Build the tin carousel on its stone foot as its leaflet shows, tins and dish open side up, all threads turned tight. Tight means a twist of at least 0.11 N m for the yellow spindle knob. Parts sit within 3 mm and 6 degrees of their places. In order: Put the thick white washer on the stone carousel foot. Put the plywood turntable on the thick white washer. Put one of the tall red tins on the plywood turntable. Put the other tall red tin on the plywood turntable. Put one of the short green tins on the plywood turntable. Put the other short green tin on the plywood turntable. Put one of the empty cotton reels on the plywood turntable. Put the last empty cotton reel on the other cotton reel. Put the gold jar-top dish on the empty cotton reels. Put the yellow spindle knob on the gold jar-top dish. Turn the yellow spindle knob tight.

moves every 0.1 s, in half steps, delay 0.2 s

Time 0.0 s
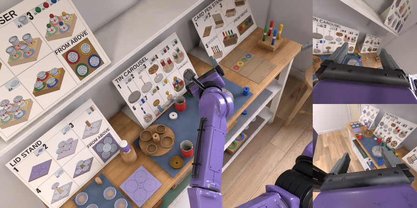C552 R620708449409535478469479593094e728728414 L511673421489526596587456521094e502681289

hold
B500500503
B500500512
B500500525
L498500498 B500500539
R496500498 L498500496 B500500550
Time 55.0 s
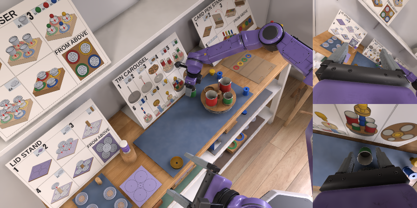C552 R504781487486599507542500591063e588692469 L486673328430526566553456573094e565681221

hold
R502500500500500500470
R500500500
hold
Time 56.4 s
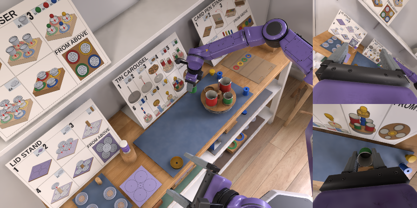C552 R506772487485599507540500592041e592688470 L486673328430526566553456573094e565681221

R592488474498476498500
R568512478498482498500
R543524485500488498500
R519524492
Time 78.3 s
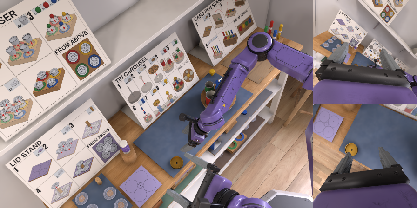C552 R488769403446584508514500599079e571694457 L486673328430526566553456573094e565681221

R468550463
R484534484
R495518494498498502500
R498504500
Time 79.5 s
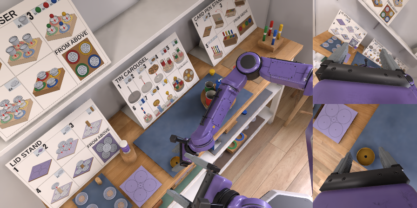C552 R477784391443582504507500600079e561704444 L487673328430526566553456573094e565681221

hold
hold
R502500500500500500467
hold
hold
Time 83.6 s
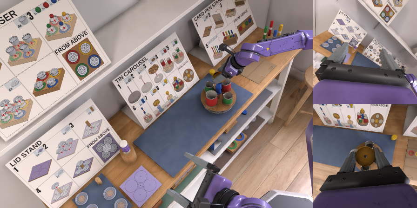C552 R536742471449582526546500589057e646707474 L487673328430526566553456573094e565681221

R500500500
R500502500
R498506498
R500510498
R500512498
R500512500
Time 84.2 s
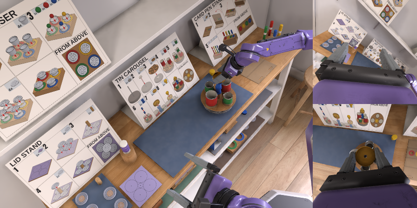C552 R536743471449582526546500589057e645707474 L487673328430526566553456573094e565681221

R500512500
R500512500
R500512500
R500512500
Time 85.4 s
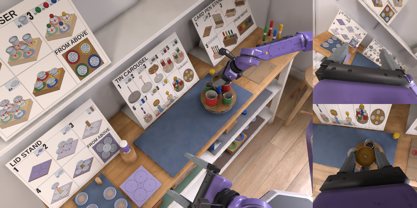C552 R535748471449582526546500589057e646708473 L487673328430526566553456573094e565681221

hold
hold
R500502500
hold
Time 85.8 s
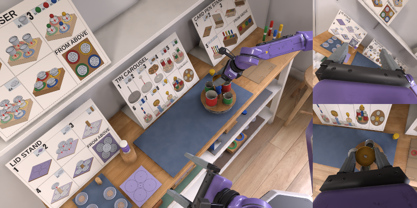C552 R535747471449582526546500589057e646708474 L487673328430526566553456573094e565681221

R502504500
hold
hold
R500506500
hold
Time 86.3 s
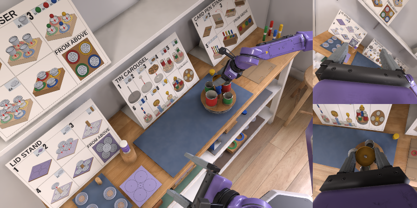C552 R535747471448581527546500589057e646708473 L487673328430526566553456573094e565681221

R502504500
R500500502
hold
R500502502
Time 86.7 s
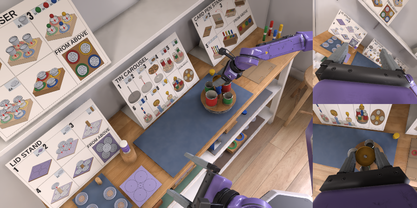C552 R535748471449582526546500589057e646708473 L487673328430526566553456573094e565681221

R500504500
R500506500
R500506500
R500504500
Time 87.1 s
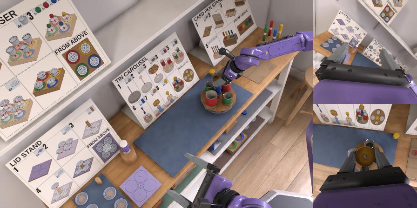C552 R536748471449582526546500589057e646708473 L487673328430526566553456573094e565681221

R500504500
R500506500
R500508502
hold
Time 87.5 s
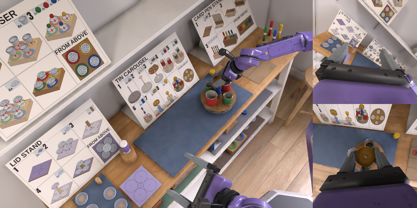C552 R536749471449582526546500589057e646708473 L487673328430526566553456573094e565681221

hold
R500506502
hold
hold
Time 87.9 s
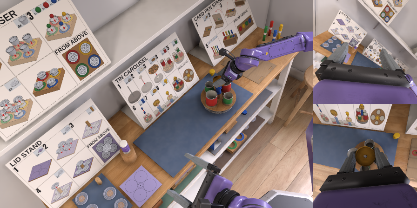C552 R536749471448581526546500589057e646708473 L487673328430526566553456573094e565681221

R500502502500500500500
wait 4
R500502500500500500510
R500502500500500500509
hold
hold
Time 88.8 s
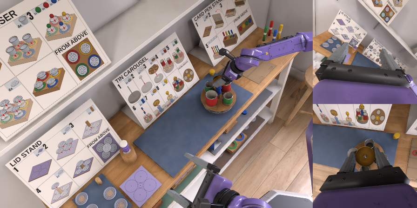C552 R536749471448581526546500589065e646708473 L487673328430526566553456573094e565681221

R500496500
R500472502
R499448508500500498497
R500440536496496486500
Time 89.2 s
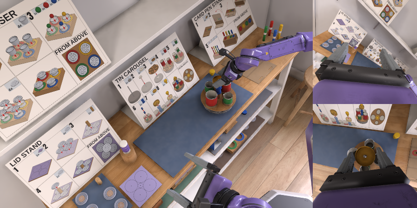C552 R536749471448581526546500589066e646708473 L487673328430526566553456573094e565681221

R501452566491490475497
R501482595486486465500
R502514608484484462497
R503540614485482459500
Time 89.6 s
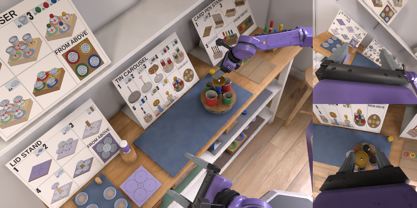C552 R536740478455586522543499590060e644706474 L487673328430526566553456573094e565681221

R505556614485482459497
R504566610487484459500
R504574606488484461500
R505584596490486467500
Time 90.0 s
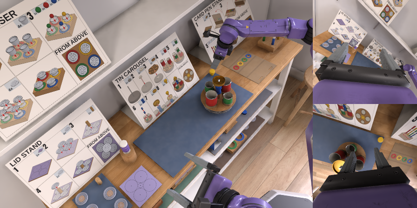C552 R536747498476597509532499595054e634700477 L487673328430526566553457573094e565681221

R505592582491488471497
R505602562494492479500
R503606542496494486500
R503598524
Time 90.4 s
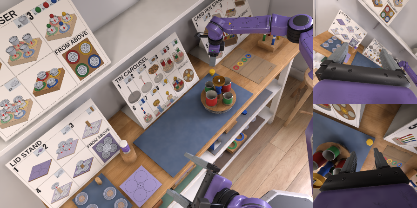C552 R537761514495600501524500597051e616694477 L487673328430526566553456573094e565681221

R503580510502498498500
R502552504
hold
hold
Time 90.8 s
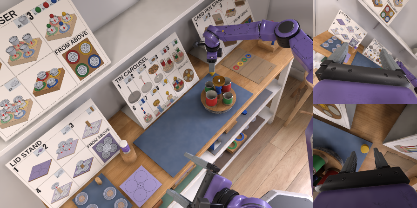C552 R537777518500600499522501598051e606697476 L486673328430526566553456573094e565681221

hold
R502516500
R500530500
R500540500
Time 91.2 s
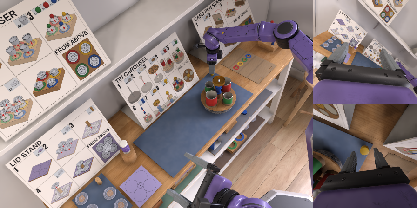C552 R537779518500600500522500598051e605698476 L487673328430526566553456573094e565681221

R498536500
R500524500
hold
R500502500
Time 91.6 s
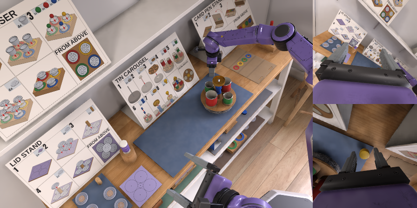C552 R537785518500600500522500598051e603700475 L486673328430526566553456573094e565681221

hold
R500500500500500500468
hold
hold
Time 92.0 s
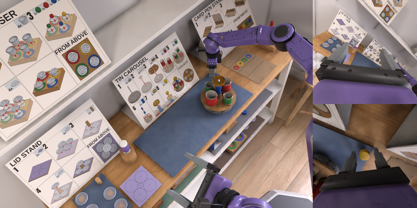C552 R537786518500600500522500598051e602700475 L487673328430526566553456573094e565681221

hold
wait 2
R500472498
R499442494
R500408480500494500500
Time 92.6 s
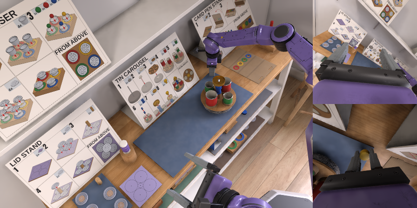C552 R537786518500600500522500598028e602700475 L487673328430526566553456573094e565681221

R502392460500490500500
R501388437500484498500
R501392419500480498500
R502400407500476498500
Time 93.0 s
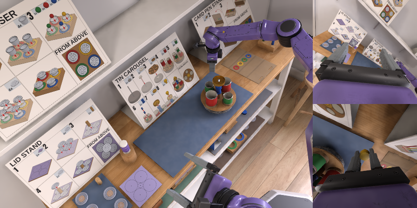C552 R537773515499600500519500598028e608695476 L486673328430526566553456573094e565681221

R503406401498474498500
R503410397498472498500
R502414393498470498500
R502420393500470498500
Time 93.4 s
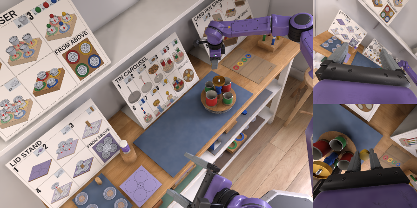C552 R537755500499600501507499600028e618692477 L486673328430526566553456573094e565681221

R502428395500472498500
R501448401498474498500
R500472411498478498500e498500500
R501504439498484498500e496506500
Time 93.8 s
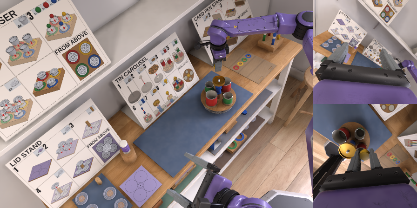C552 R537741482500600501489499599028e621690477 L487673328430526566553456573094e565681221

R502526468
R501528490
hold
hold
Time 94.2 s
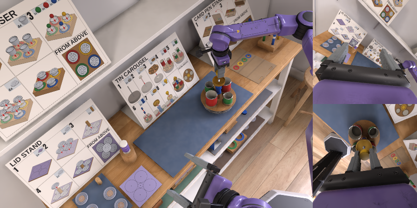C552 R538739470500600501479500598028e621690477 L487673328430526566553456573094e565681221

hold
hold
R500502498
R500508498
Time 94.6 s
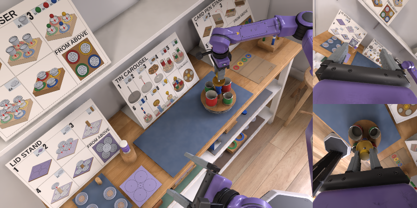C552 R538741470500600500479500598028e621691477 L487673328430526566553456573094e565681221

R500512498
R500512498
R500512500
R500512500
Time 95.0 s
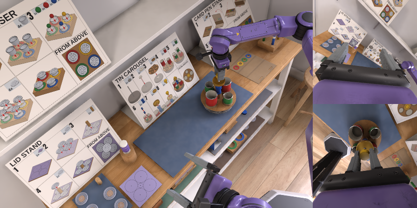C552 R538742470500600500479500598028e621691477 L487673328430526566553456573094e565681221

R500510500
R500506500
hold
hold
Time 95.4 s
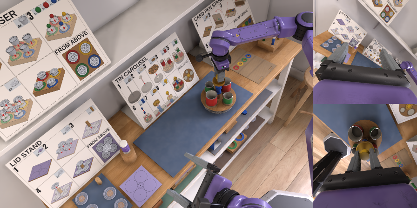C552 R538744470500600500479500598028e621691477 L487673328430526566553456573094e565681221

R500500500500506500500
R500502500500542500500
R500502500502584500500
R500502500502614500500
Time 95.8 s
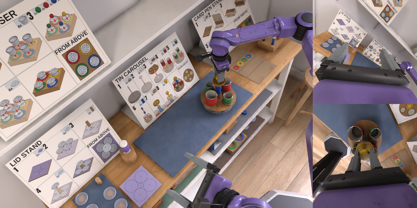C552 R537745470500600500479500598028e621692477 L487673328430526566553456573094e565681221

R500504500502626500500
R500504500502628500500
R500504500502630500500
R500502500502630500500
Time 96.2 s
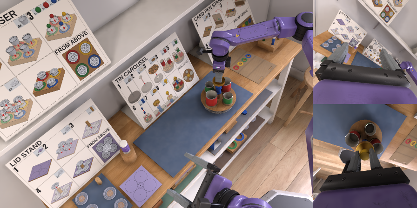C552 R537745470500600500536500593028e621692478 L487673328430526566553456573094e565681221

R502502500502630500500
R502504502500628500500
R502504502500628498500
R502502502500628498500
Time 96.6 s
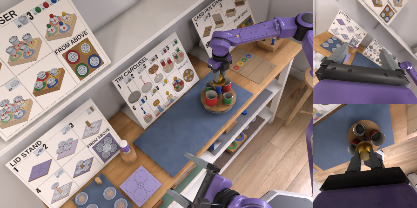C552 R537745470499600500591500541028e621692478 L487673328430526566553456573094e565681221

R502504500500630498500
R502502500500630500500
R502504500500630500500
R502502500500630500500
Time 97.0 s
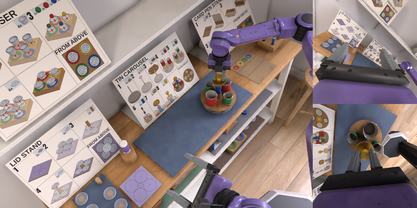C552 R537745470500600500594501466028e621693478 L486673328430526566553456573094e565681221

R502502500498630500500
R502504500498630500500
R502504500500622500500
R502504500500586498500
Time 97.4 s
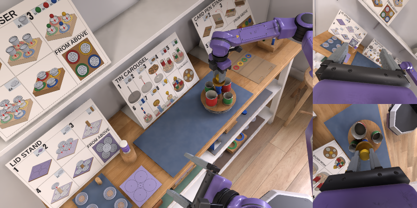C552 R537745470500600501542501409028e621693478 L486673328430526566553456573094e565681221

hold
hold
hold
hold
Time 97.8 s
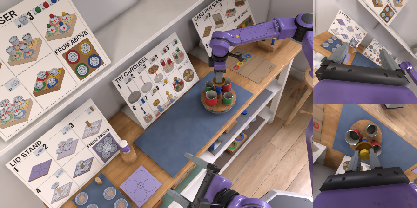C552 R537745470500600501487500401028e621693478 L487673328430526566553456573094e565681221

R500500500500500500500
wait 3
R500500500500500500510
R500500500500500500509
hold
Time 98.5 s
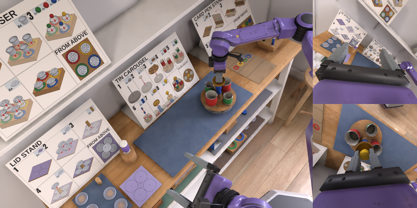C552 R537745470500600501486501401028e621693478 L487673328430526566553456573094e565681221

hold
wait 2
R502500500500482500500
R502500500500440498500
R502500500500400498500
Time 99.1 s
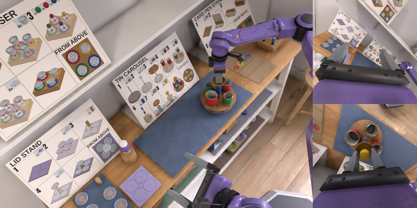C552 R537745470500600501486501401037e621693478 L487673328430526566553456573094e565681221

R500498500500376500500
R500498500498368500500
R500500500498366500500
R500500500500364500500
